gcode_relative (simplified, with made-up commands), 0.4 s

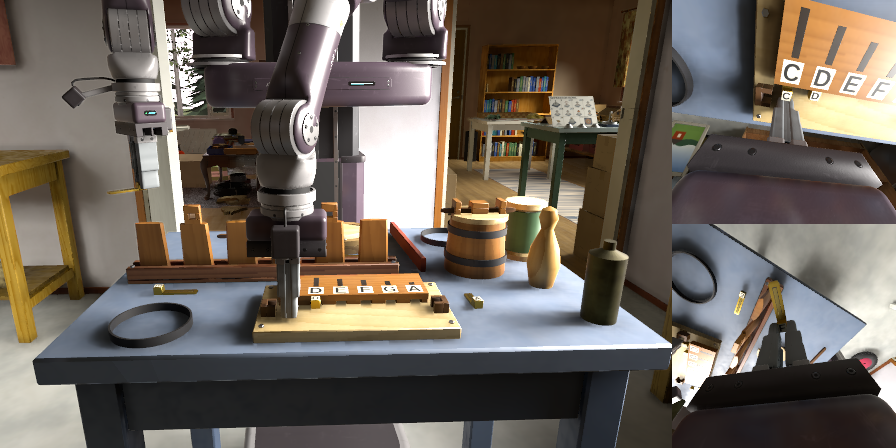R 254 -301 159, 1 0 -100, -82 -57 0, 11. L 484 -78 32, 2 -1 -100, 8 100 -1, 0. Base. Camera 1037 -78 299, -96 11 -28, 11 99 -1

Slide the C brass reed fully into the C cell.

T1 G91 G1 X-0.1 Y0.0 Z0.1 A0.0 B0.0 C0.0 S0.0
T2 G91 G1 X-5.6 Y0.2 Z0.2
